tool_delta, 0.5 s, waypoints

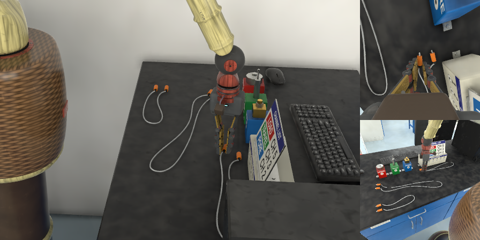R 153 920 1508, 1 100 2, 96 0 -29, 12. Base. Camera 964, 1 48 87, 100 -2 0

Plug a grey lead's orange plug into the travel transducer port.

R555465453502548530488 B500500500
